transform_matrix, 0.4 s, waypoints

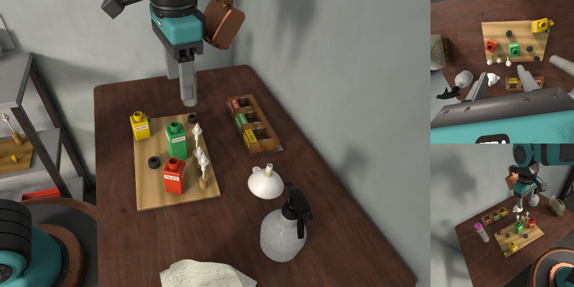R 471 -56 243, 0 -1 -100, 12 99 -1, 64. Camera 291 -460 522, 39 60 -70, 85 -52 2
matrix: -0.993 0.120 -0.003 0.471 0.120 0.993 -0.009 -0.056 0.001 -0.009 -1.000 0.243; gripper: 0.064

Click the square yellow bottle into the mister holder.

matrix: -0.981 0.194 0.000 0.428 0.194 0.981 -0.003 0.114 -0.001 -0.003 -1.000 0.209
